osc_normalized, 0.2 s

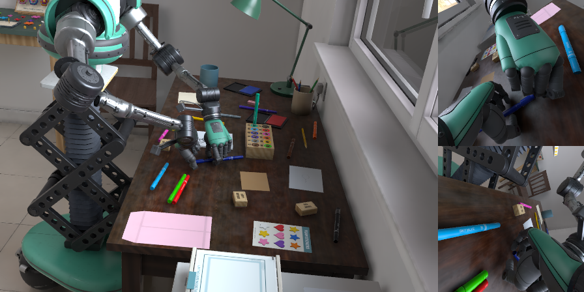R 387 -217 6, 39 18 -90, -44 90 -1, 10, tips 17 29 106, 18 65 108, 6 43 74, -10 41 66, -21 39 60. L 450 -171 0, 2 2 -100, -43 90 1, 14, tips 17 -27 106, 17 -68 108, 6 -43 74, -10 -40 66, -21 -39 60. Base. Camera 477 -1621 780, -1 90 -44, 100 5 8

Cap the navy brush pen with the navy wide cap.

[0.000, 0.000, 0.000, 0.000, 0.000, 0.000, 0.80, 0.000, 0.000, 0.000, 0.000, 0.000, 0.000, 0.000, 0.000, 0.000, 0.000, 0.000, 0.000, 0.000, 0.000, 0.000, 0.002, -0.002, -0.015, -0.004, -0.006, -0.007, 0.71, 0.000, 0.000, 0.000, 0.000, 0.000, 0.000, 0.000, 0.000, 0.000, 0.000, 0.000, 0.000, 0.000, 0.000, 0.000, 0.000, 0.000, 0.000]
